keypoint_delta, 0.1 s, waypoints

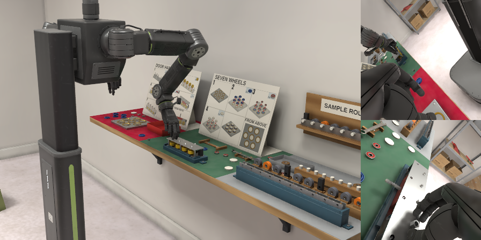R -27 572 1814, 0 100 0, 40 0 -92, 18, tips 13 24 104, 20 55 106, 5 54 105, -8 34 56, -18 33 50. L -344 460 2191, 0 100 0, -47 0 88, 18, tips 13 -18 104, 13 -61 106, 6 -37 62, -8 -34 55, -18 -33 50. Base. Camera 640, 0 27 96, 100 -1 0

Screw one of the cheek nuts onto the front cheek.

R501500501503500493495500507t500504500i500494500m500495500r500500499l501500499 L501500500496500503501500495t500500500i500500500m500500500r500500499l500500500 B500499500
